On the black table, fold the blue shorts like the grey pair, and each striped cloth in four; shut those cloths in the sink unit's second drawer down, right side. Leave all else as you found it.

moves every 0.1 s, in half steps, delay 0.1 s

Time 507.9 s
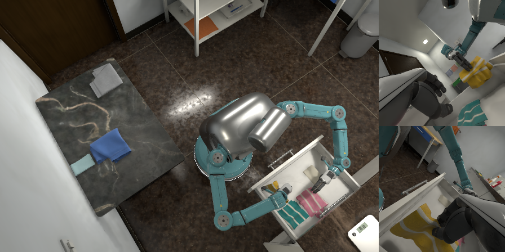C569 R618916312500600500582500557003t515529624i521546624m505547625e532874271 L666917316445564446546577544030t515476624i521431625m504430625e697882416

R506538508488498514500 L538496523507508492500
R503532508491498512500 L533494520505506494500
R502524506493498511500 L525494516506506495500
R502514503 L515498509
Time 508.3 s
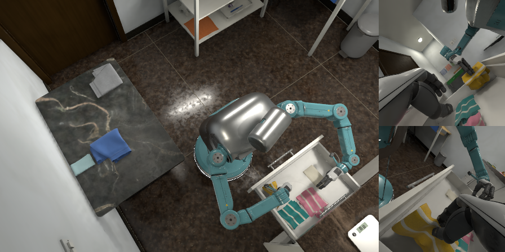C569 R619924313489599493581513558003t515529624i521546624m505547625e540875272 L675916321445569453553572545030t515476624i521431625m504430625e698879416

hold
hold
hold
hold
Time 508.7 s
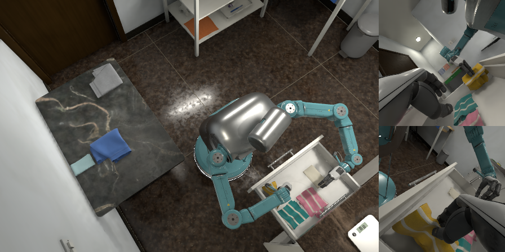C569 R619926313487599491580516558003t515529624i521546624m505547625e542875273 L677916322445571455554571545030t515476624i521431625m504430625e698878416

hold
hold
hold
R502508503498500504500 L505498506500502497500
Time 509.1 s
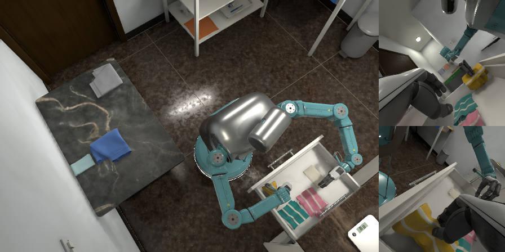C569 R619926313487599491580516558003t515529624i521546624m505547625e542875273 L677916322445571455554571545030t515476624i521431625m504430625e698878416

R506516505495500506500 L510496513502502496500
R509518508493502508500 L512496516504502495500
R510516510493502508500 L511498514504502495500
R511516511493500508500 L511496511503504498500
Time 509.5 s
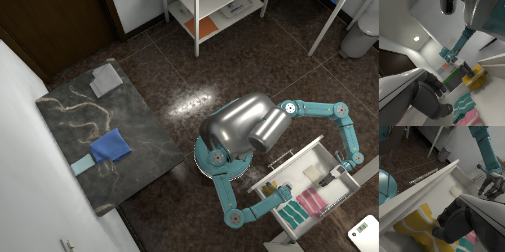C569 R620928314483598488580521557003t515529624i521546624m505547625e545876273 L679916325447573457557569546030t515476624i521431625m504430625e698877417

R514516512495500506500 L511496511503504498500
R517514512496500505500 L509498511502502496500
R519514515e529498511 L509498511502502496500
R524514517498500501500 L509498511502502496500
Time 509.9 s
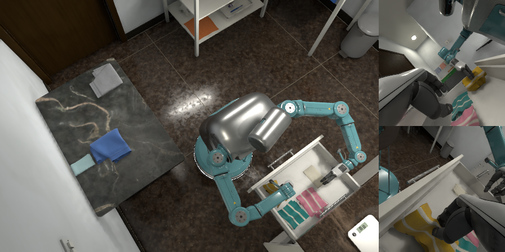C569 R623932316478596485578527556003t515529624i521546624m505547625e552876276 L681915327448575459559566546030t515476624i521431625m504430625e699876418

R526512518498500501500 L510496510505502496500
R528512519 L510496513505502496500
R528514519 L510498513502504496500
R527514522500500497500 L509498511502504496500
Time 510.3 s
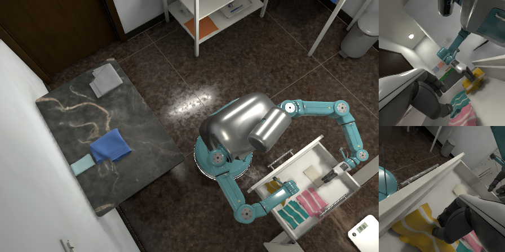C569 R628934320477596484578528556003t515529624i521546624m505547625e559876279 L683914330449577462562563546030t515476624i521431625m504430625e699874419

R527512522502500496500 L510496510502502496500
R529512521504500495500 L510496513504502495500
R529512521505500494500 L510498513
R528512519504500492500 L511498511503502498500
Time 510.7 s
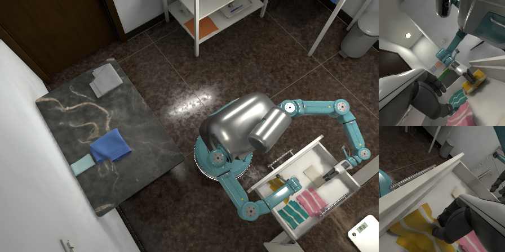C569 R634937325479597485579526556003t515529624i521546624m505547625e564879282 L685914333451580464565560546030t515476624i521431625m504430625e699873420

R528510519505500491500 L511498511504504495500
R528508519507500489500 L509496511
R526506518509500488500 L509496511502502496500
R525506516509500488500 L509498511503502498500
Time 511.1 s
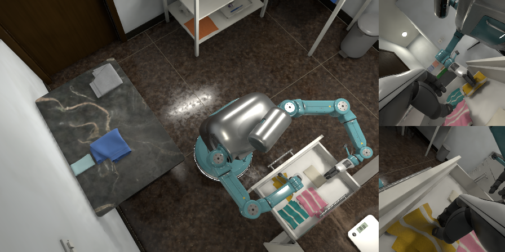C569 R641940329485598489580518557003t515529624i521546624m505547625e567883285 L687914335453582467568558546030t515476624i521431625m504430625e699872420

R522506516507500489500 L509498511503502498500
R518508514507500489500e501510504 L509498511502502496500
R515508509507500489500 L510496513504504495500
R509508505507500489500 L513496513504504495500
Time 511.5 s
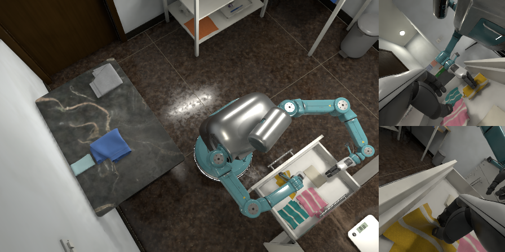C569 R646941333493600495581509558003t515529624i521546624m505547625e567886286 L689913338454583469570555546030t515476624i521431625m504430625e699871421

R508508507507500489500 L513496513504502495500
R506508505507500489500 L511496514504502495500
R505508504507500492500 L511498514502504496500
L507498509502502499500
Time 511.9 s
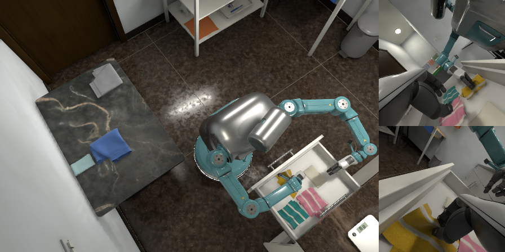C569 R648943334501600500581499558003t515529624i521546624m505547625e565889286 L692912341457586472573551546030t515476624i521431625m504430625e699870422

R501502502502500499500
R500500500
hold
hold
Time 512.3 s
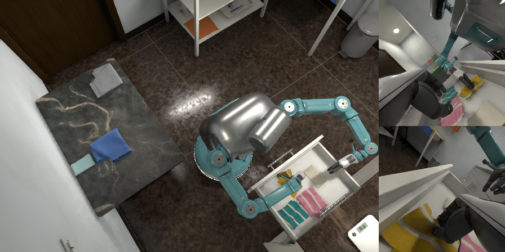C569 R648944335503600502581497558003t515529624i521546624m505547625e565891286 L693912342457586473574550545030t515476624i521431625m504430625e699870422

R500502500
R499506498498500501500
R498510497
R496510495498500501500
R496510495498500501500
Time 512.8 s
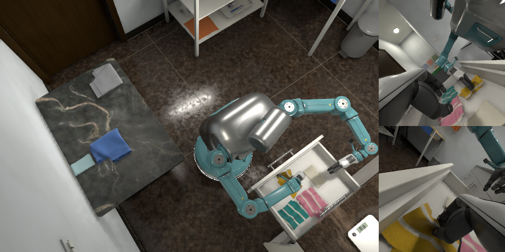C569 R648945334502600501581497558003t515529624i521546624m505547625e565891286 L693912342457586473574550545030t515476624i521431625m504430625e699870422

R496510495497500502500
R499510496
R499508498500498503500
hold
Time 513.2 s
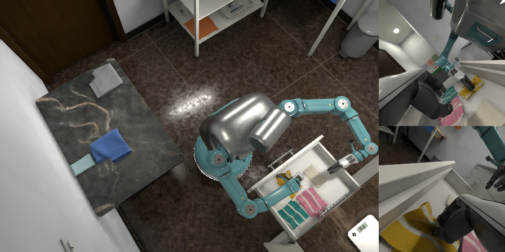C569 R648947333501600500581499558003t515529624i521546624m505547625e564891287 L693912342457586473574550545030t515476624i521431625m504430625e699870422

R499502498500500500500
hold
hold
hold
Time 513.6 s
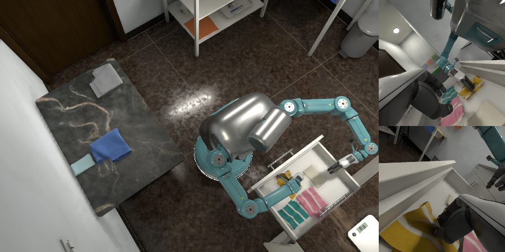C569 R647947333500600500581500558003t515529624i521546624m505547625e564891287 L693912342457586473574550545030t515476624i521431625m504430625e699870422

R500504500
R500506500
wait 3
R500506500
hold
hold
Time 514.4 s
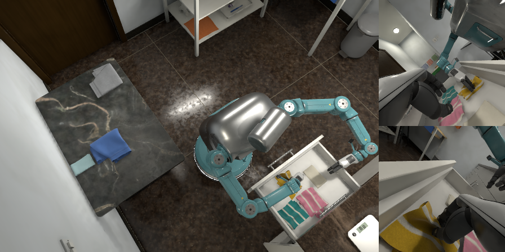C569 R647947333500600500581500558003t515529624i521546624m505547625e565892287 L693912342457586473574550545030t515476624i521431625m504430625e699870422

R499504498
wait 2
Rt501504499i500504501m499506501
Rt500492500i501524504m499519502
Rt500483500i501532502m499531502
Rt500481500i500531500m500532499
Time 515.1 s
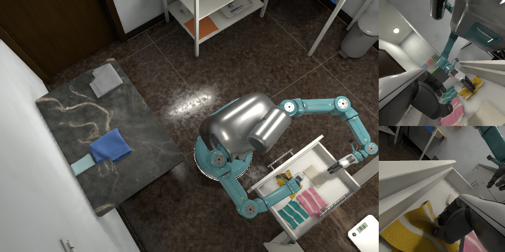C569 R647948333500600500581500558014t515527624i522555627m504557626e564892287 L693912342457586473574550545030t515476624i521431625m504430625e699870422

Ri499528495m501525497
Rt500494500i498521494m501516496
Ri498515495m501510498
Ri500503499m500505499
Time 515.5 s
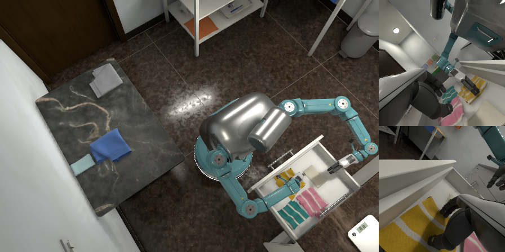C569 R647948333500600500581500558061t515511624i520588623m505587623e564892287 L693912342457586473574550545030t515476624i521431625m504430625e699870422

Ri501494503m500500501
Rt500503500i501493504m499501502
R500502500t500507500i500492503m500498502
R500504500t501511499i500492501m500497501
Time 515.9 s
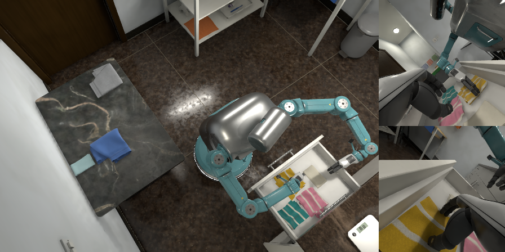C569 R647948333500600500581500558061t515512624i521586625m504590624e564892287 L693912342457586473574550545030t515476624i521431625m504430625e699870422

R500504500t501511499i500493500m500496500
R500506500t501509499i500495499m500496500
Rt500504500m500496500
Ri500498500
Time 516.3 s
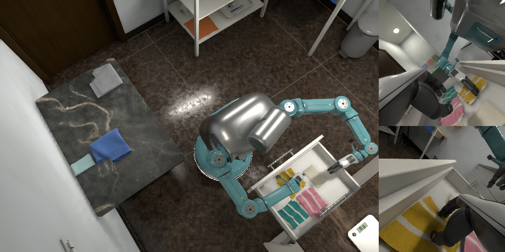C569 R647948333501600500581500558045t516523623i521578625m504586625e564892287 L693912342457586473574550545030t515476624i521431625m504430625e699870422

Rt500499500
hold
hold
Rt500499501
Rt499498501
Ri500501500
hold
hold
R499504498
hold
hold
hold
R499506498
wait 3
R499504498
hold
hold
R499506498
hold
hold
Rt500497500
Rt500493500i500503500
Rt500489500i500505500
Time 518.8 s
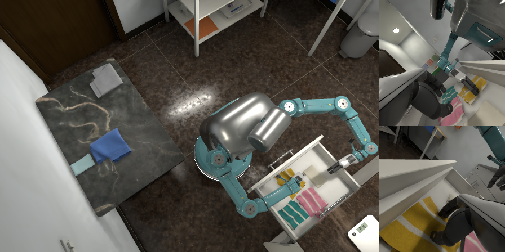C569 R647948333500600500581500558044t515522624i521578625m504584625e565892287 L693912342457586473574550545030t515476624i521431625m504430625e699870422

Rt500488500i500506500m500500501
Rt500489500
Rt500491500
hold
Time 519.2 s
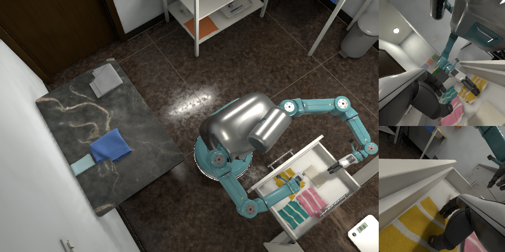C569 R647948333500600500581500559058t515511624i521584625m504584625e565892287 L693912342457586473574550545030t515476624i521431625m504430625e699870422

Rt500495501m499500500
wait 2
Rt501499500m500501500
R499504498t501502500i500498500m500499500
Rt501507500i500495500m501497500
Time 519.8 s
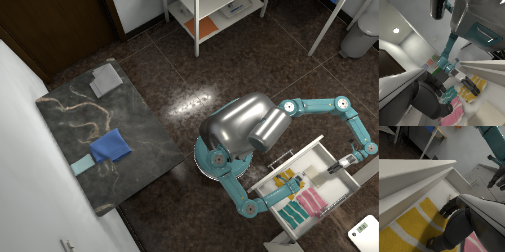C569 R647948333500600500581500559063t515507625i521584625m504584625e565892287 L693912342457586473574550545030t515476624i521431625m504430625e699870422

Rt501510500i500493500m500496500
Rt501510500
Rt500507500m500497500
Ri500497500m500496500
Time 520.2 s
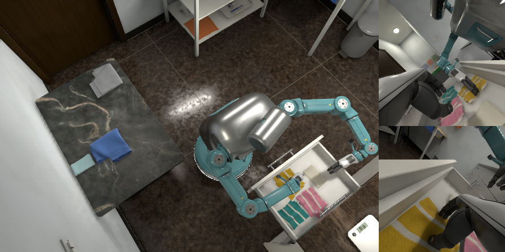C569 R647948333500600500581500559051t515514625i521578625m504581625e565892287 L693912342457586473574550545030t515476624i521431625m504430625e699870422

hold
Rt500502500m500497500
Rm500498500
R500496500
R502488499
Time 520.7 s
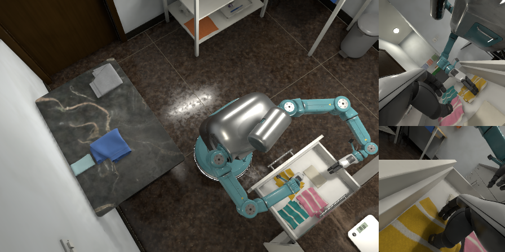C569 R647948333500600500581500558047t515514625i521575625m504577625e565892287 L693912342457586473574550545030t515476624i521431625m504430625e699870422

R502478499m500499500
R500468500i500499500m500499500
R500464500t500496500i500507500m500506500
R502468499t500493500i500509500m500508500
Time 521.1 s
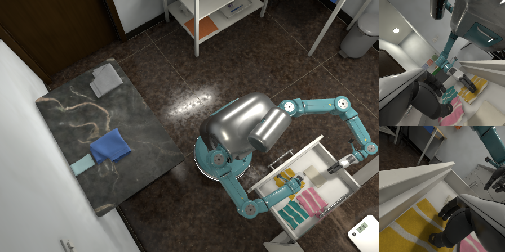C569 R647944333500600500581500559045t515516625i521575625m504576625e565890286 L693912342457586473574550545030t515476624i521431625m504430625e699870422

R500480500
R500492500m500504500
R500498500
hold
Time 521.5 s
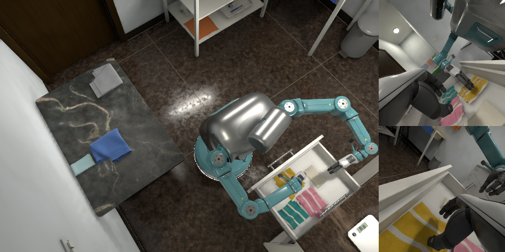C569 R647939333500600500581500558059t515510625i521584625m504584625e565888285 L693912342457586473574550545030t515476624i521431625m504430625e699870422

hold
R495484484501504502500
R490466467500506503500
R483456455498506504500
R481454449498508504500
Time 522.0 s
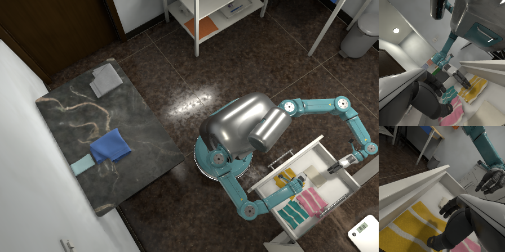C569 R646935329499600500582501557060t515509625i521584625m504584625e563886283 L693912342457586473574550545030t515476624i521431625m504430625e699870422

R478450439498510504500
R476448430496510505500e466458473
R473448422494512505500
R472452418494512505500
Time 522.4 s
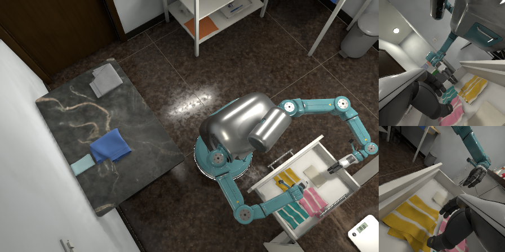C569 R641925317496600498586504551060t515509625i521584625m504584625e556878278 L693912342457586473574550545030t515476624i521431625m504430625e699870422

R472456418494512505500
R472462418492512506500
R475468426491512505500
R478474433492510503500
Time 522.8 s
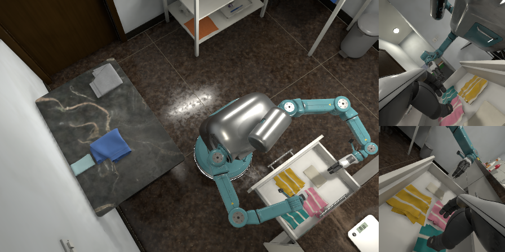C569 R635915299492600493590510542060t515509625i521584625m504584625e548872274 L693912342457586473574550545030t515476624i521431625m504430625e699870422

R480480439494508502500
R483484450494508502500
R491492472e490484497
R497498490e497490500
